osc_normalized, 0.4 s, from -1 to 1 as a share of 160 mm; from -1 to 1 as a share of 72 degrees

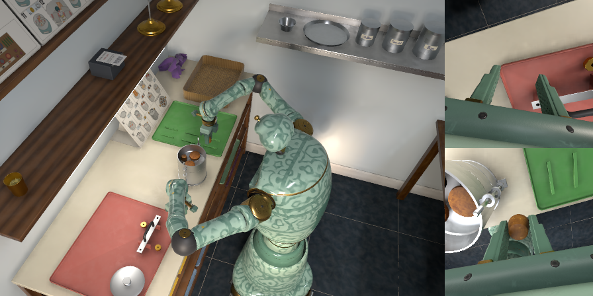R 502 -107 173, 0 0 -100, 12 -99 0, 29. L 420 298 91, 0 1 -100, 31 95 1, 54. Base. Camera -116 998 1556, 29 -59 -75, -88 -47 4

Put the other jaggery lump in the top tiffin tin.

[-0.077, 0.492, 0.206, -0.004, 0.001, 0.007, 0.55, 0.000, 0.000, 0.000, 0.000, 0.000, 0.000, 0.02, 0.000, 0.000, 0.000]
